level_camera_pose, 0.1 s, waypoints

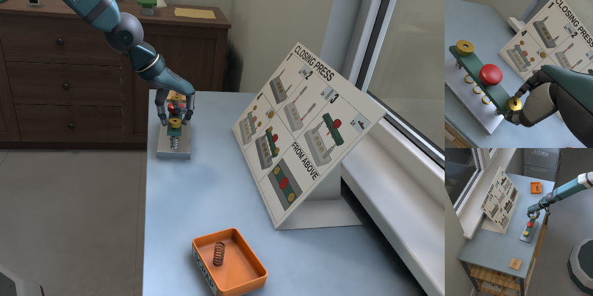R -71 403 780, 0 100 0, 96 0 28, 19, tips 15 23 125, 16 69 125, 6 44 70. Camera 502, 5 51 86, 99 -10 0
R482601445500600500596500528019t500500500i500500500m500500500

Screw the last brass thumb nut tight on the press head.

R482601445500600500596500527012t482506500i517494500
